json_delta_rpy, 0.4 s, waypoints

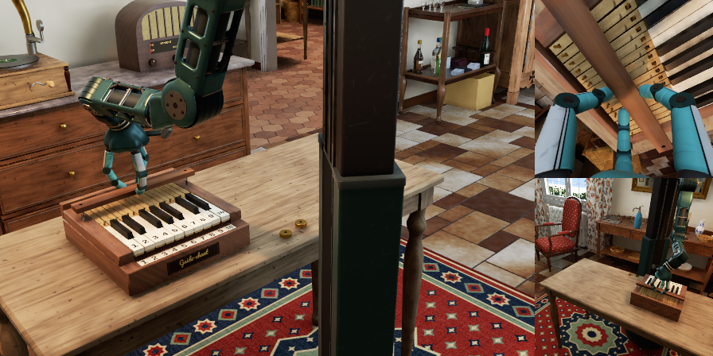R 341 -304 126, -1 -1 -100, 43 90 -1, 38, tips 0 -27 152, 29 17 153, -19 11 153. Base. Camera 92 971 680, -5 -92 -40, -100 6 -3

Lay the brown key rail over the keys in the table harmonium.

{"arm": {"position": {"x": 0.0, "y": -0.1, "z": -8.6}, "rotation": {"roll": 0.0, "pitch": -0.1, "yaw": 0.0}, "grip": 0.16, "thumb": {"thumb_x": 0.0, "thumb_y": 0.7, "thumb_z": -0.2}, "index": {"index_x": -5.6, "index_y": -3.7, "index_z": -1.6}, "middle": {"middle_x": 4.5, "middle_y": -3.1, "middle_z": -2.0}}}
